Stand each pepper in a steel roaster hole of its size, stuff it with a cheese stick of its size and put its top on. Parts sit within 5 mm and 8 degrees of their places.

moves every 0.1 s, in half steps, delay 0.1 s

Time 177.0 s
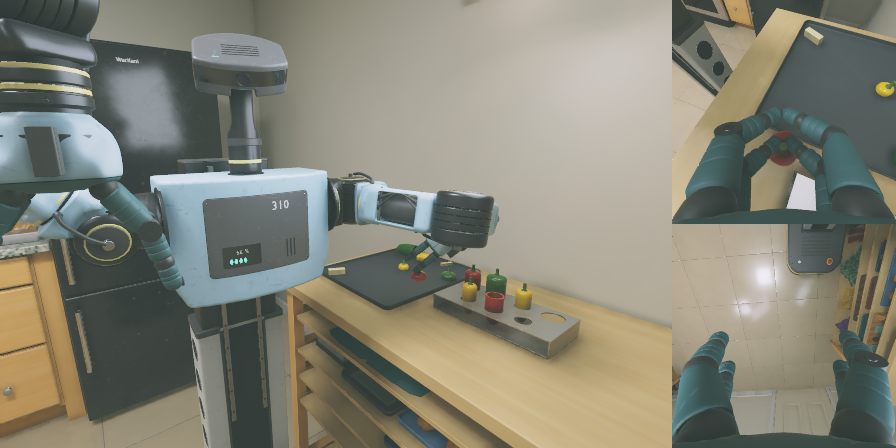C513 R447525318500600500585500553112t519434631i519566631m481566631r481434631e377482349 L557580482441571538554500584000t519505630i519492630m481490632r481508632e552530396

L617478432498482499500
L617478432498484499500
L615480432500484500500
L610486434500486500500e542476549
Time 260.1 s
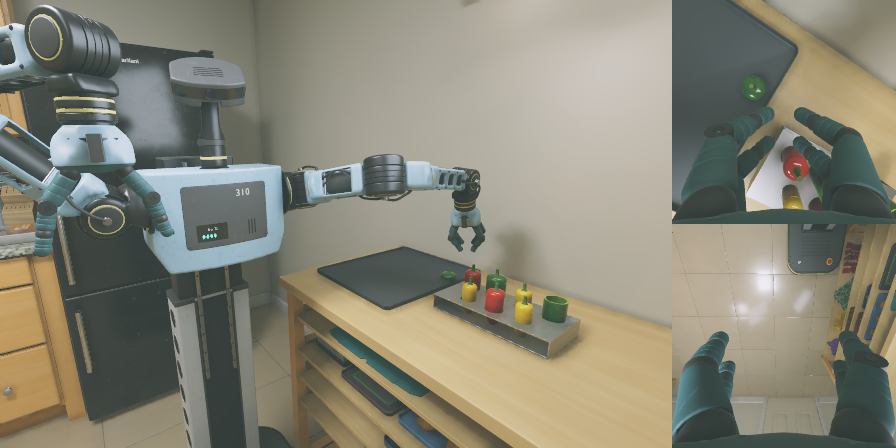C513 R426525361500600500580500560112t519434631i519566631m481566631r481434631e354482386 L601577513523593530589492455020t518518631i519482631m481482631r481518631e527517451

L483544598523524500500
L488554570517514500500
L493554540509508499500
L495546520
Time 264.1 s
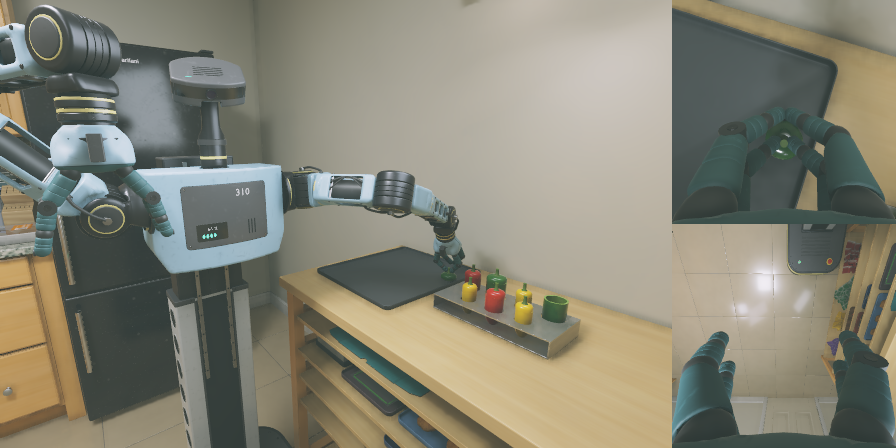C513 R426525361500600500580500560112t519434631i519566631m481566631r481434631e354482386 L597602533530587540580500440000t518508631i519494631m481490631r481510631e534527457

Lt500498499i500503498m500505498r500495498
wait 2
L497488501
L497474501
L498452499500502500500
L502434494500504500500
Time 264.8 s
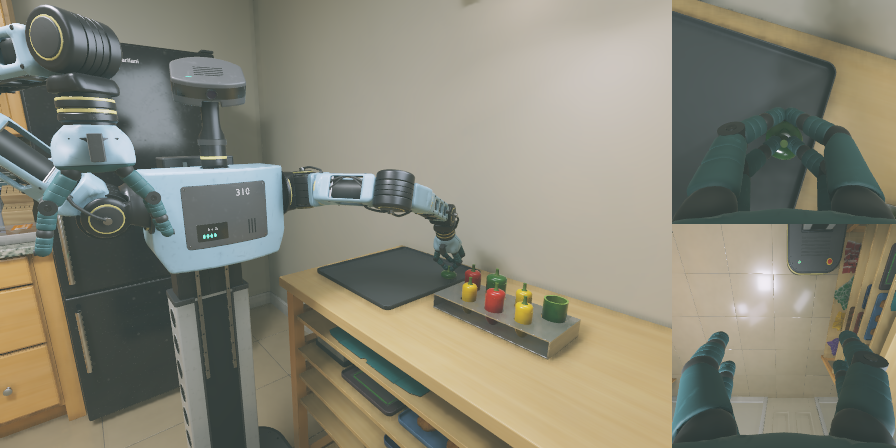C513 R426525361500600500580500560112t519434631i519566631m481566631r481434631e354482386 L597600533530587540580500440000t518507630i519494630m481490631r481510631e533527457

L508414484499510502500
L514404467499516504500
L521408446496526505500
L530420426496532505500
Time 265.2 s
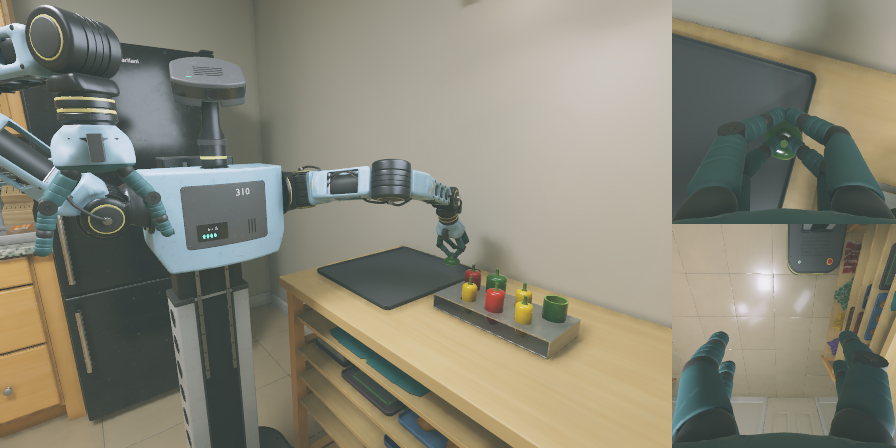C513 R426525361500600500580500560112t519434631i519566631m481566631r481434631e354482386 L599586529531587537576501435000t518507630i519494630m481490631r481510631e531520455

L538442407496538505500
L545462395496540505500
L548476387496542505500
L548484385495542502500
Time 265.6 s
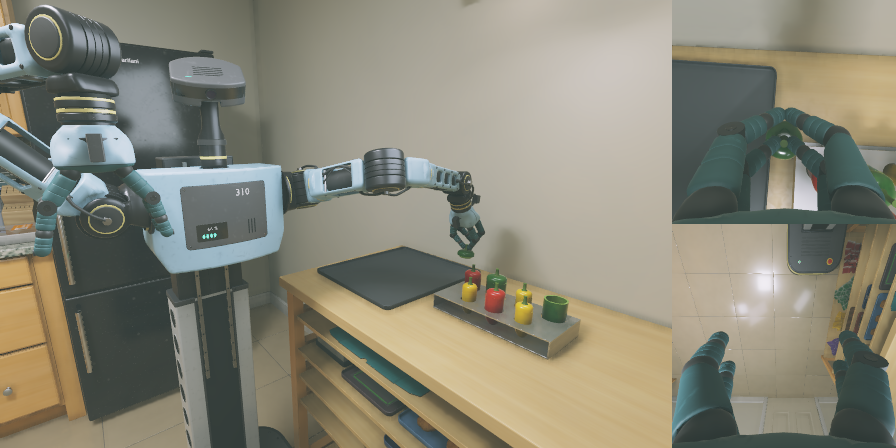C513 R426525361500600500580500560112t519434631i519566631m481566631r481434631e354482386 L606576513536589528560501420000t518507630i519494630m481490631r481510631e527514452

L549488384496542501500
L546490385496542499500
L545490382498542499500
L544488384499542497500
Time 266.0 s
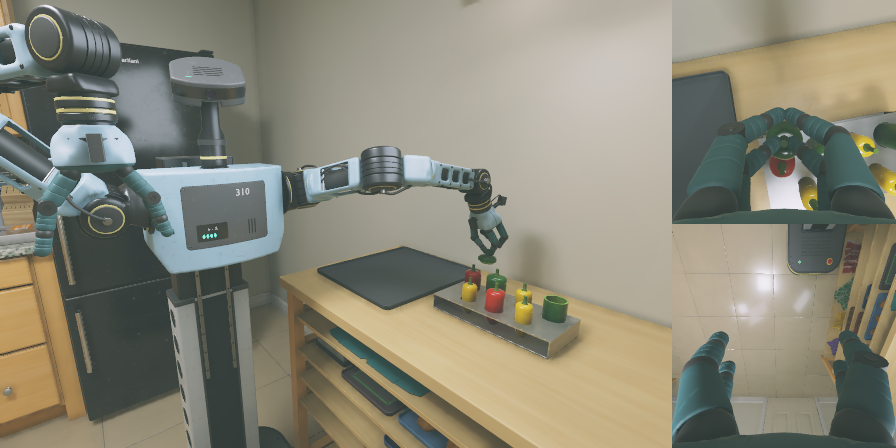C513 R426525361500600500580500560112t519434631i519566631m481566631r481434631e354482386 L615574493540590517538500407000t518507630i519494630m481490631r481510631e525513450

L544488384499542496500
L544490384498542495500
L545490382498544493500
L544490384498542493500
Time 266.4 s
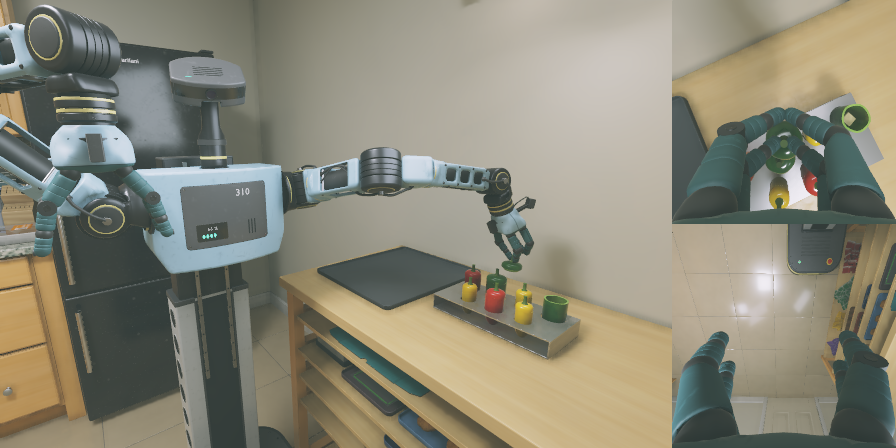C513 R426525361500600500580500560112t519434631i519566631m481566631r481434631e354482386 L623572472545589506514500401000t518507630i519494630m481490631r481510631e524514449

L543494388499538491500
L542498392500530494500
L537506407500522494500
L528512425499514496500
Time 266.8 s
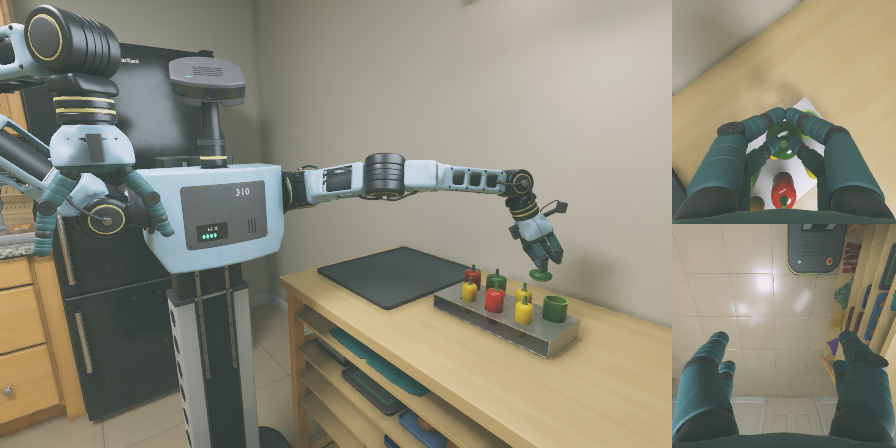C513 R426525361500600500580500560112t519434631i519566631m481566631r481434631e354482386 L631571452548588497493501400000t518507630i519494630m481490631r481510631e527517451

L518520455
L508522477
L503516492
hold
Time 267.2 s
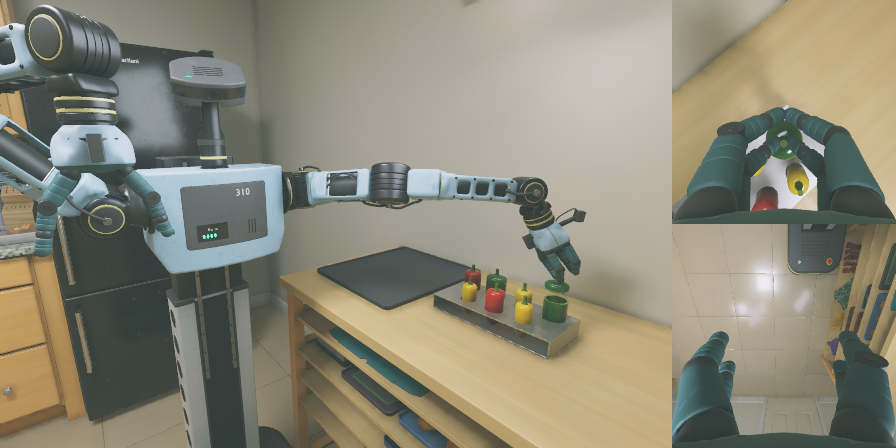C513 R426525361500600500580500560112t519434631i519566631m481566631r481434631e354482386 L634575444549587495488501401000t518507630i519494630m481490631r481510631e530522454

hold
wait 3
L497498503
L496498505
hold
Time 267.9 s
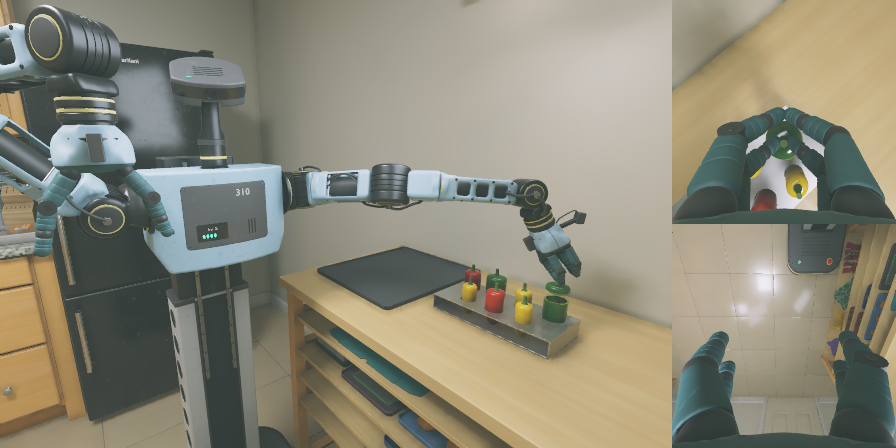C513 R426525361500600500580500560112t519434631i519566631m481566631r481434631e354482386 L634575444550587494488500401000t518507630i519494630m481490631r481510631e531523454

hold
L497498501
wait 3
L497506501
L500516500
L500524500
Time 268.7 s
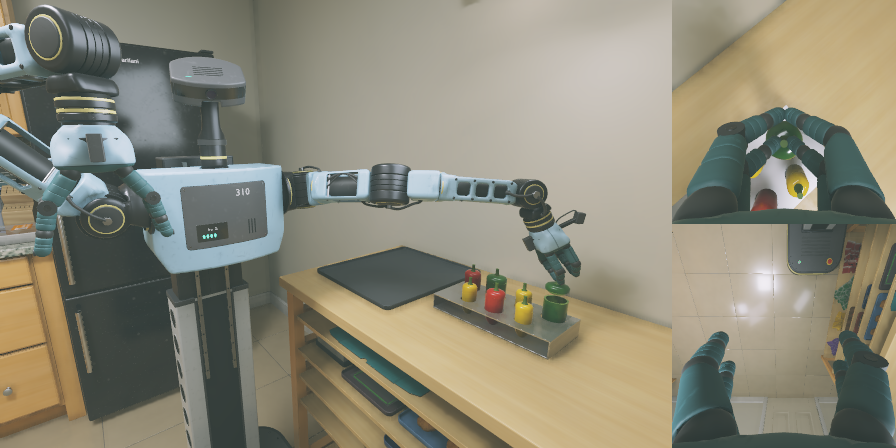C513 R426525361500600500580500560112t519434631i519566631m481566631r481434631e354482386 L634576444550587494488500401000t518507630i519494630m481490631r481510631e531523454

L500526500
L497522501
L497516501
Lt500501500i500500499m500502498r500498498
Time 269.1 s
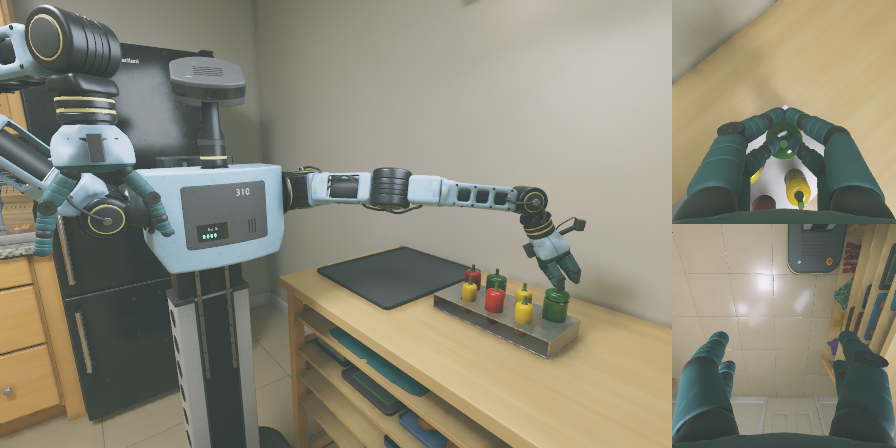C513 R426525361500600500580500560112t519434631i519566631m481566631r481434631e354482386 L635580444550587494488500401000t518507630i519494630m481490631r481510631e531525454

Lt500506500i500493500m500497499r500503499
L497500501t500509501i500489501m500493500r500506500
Lt500508501m500493500r500507500
hold
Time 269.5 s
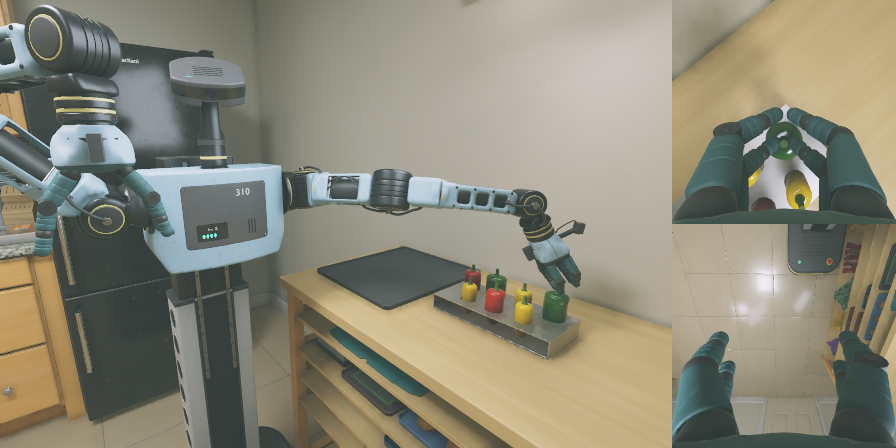C513 R426525361500600500580500560112t519434631i519566631m481566631r481434631e354482386 L635581444550587494488500401006t518512630i519489630m481488631r481513631e531526455

Lm500498500r500502500
Lt500501500
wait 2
L497488503
L497476503t500506500i500494500m500494500r500506500
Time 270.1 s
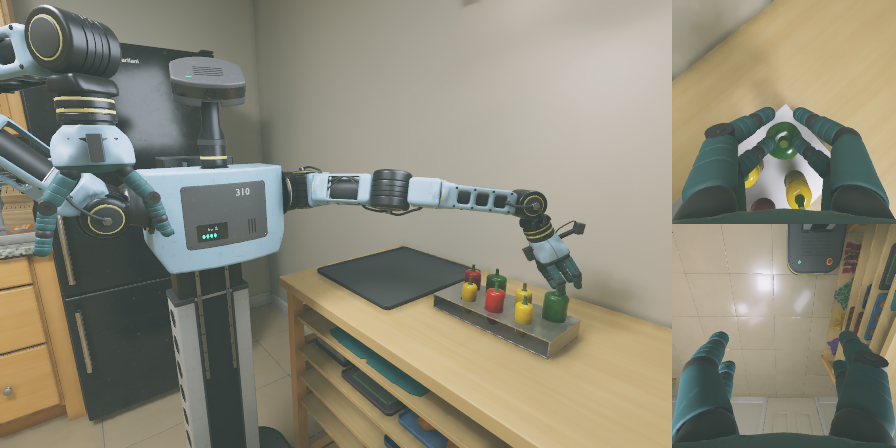C513 R426525361500600500580500560112t519434631i519566631m481566631r481434631e354482386 L635581444550587494488500401018t518517631i519483631m481483631r481517631e531526455

L495456502t500518500i500482500m500482500r500518500
L490440503t500525500i500475500m500475500r500525500
L483420507
L471406509
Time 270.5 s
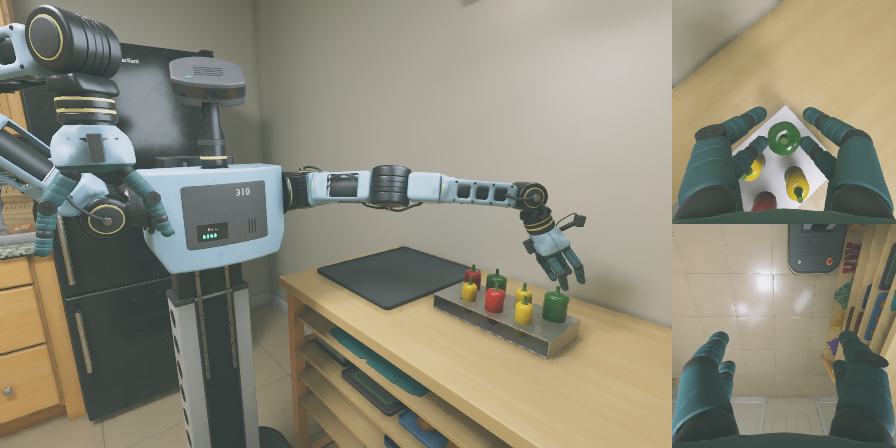C513 R426525361500600500580500560112t519434631i519566631m481566631r481434631e354482386 L634576444550587494488500401046t518532632i519470632m481470631r481530631e531523454

L457398513
L447400518
L445414519500500500500
L447432520
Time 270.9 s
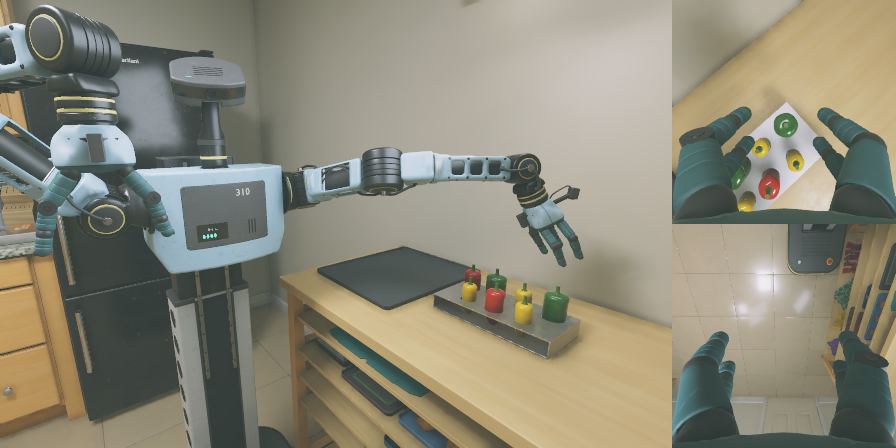C513 R426525361500600500580500560112t519434631i519566631m481566631r481434631e354482386 L629559446550586494488500401069t518543631i519458631m481458631r481542631e524513450

L459452515
L468468512
hold
L492492504
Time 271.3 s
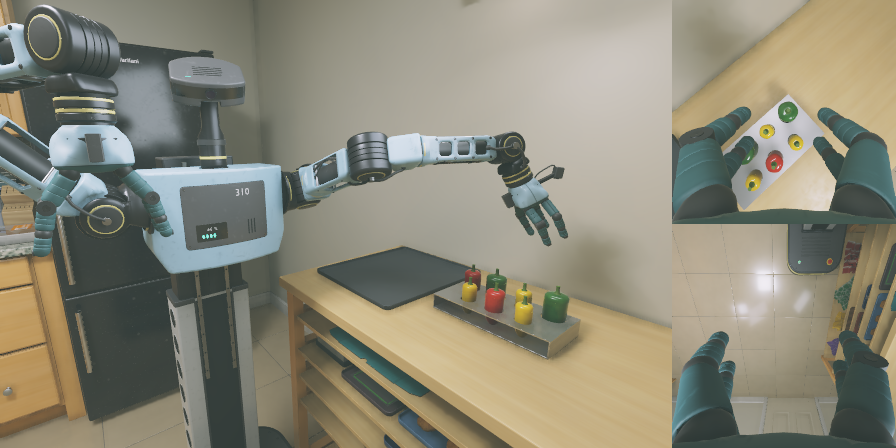C513 R425525361500600500580500560112t519434631i519566631m481566631r481434631e354482386 L621550448550586494488500401069t518543631i519458631m481457631r481542631e517506446

L497498503
hold
hold
hold
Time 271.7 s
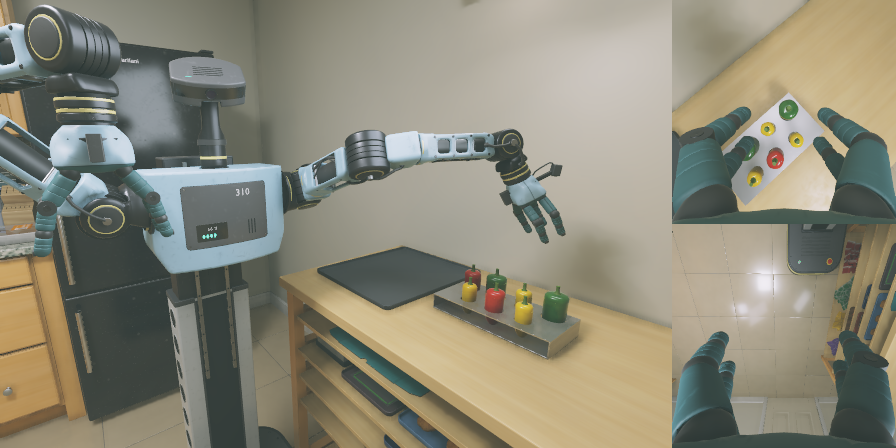C513 R426525361500600500580500560112t519434631i519566631m481566631r481434631e354482386 L620549448550587494488500401069t518543631i519458631m481457631r481542631e516505446

hold
hold
hold
hold
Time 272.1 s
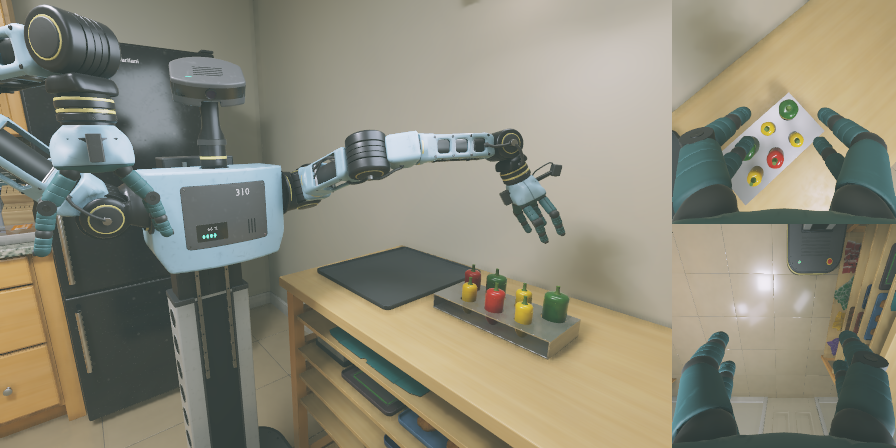C513 R425525361500600500580500560112t519434631i519566631m481566631r481434631e354482386 L620549448550587494488500401069t518543631i519458631m481457631r481542631e516505446

hold
hold
hold
hold
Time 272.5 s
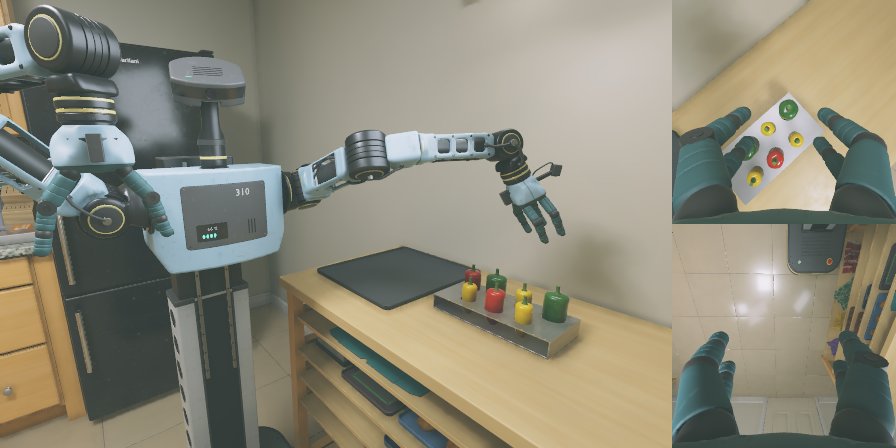C513 R426525361500600500580500560112t519434631i519566631m481566631r481434631e354482386 L620549448550587494488500401069t518543631i519458631m481457631r481542631e516505446

done
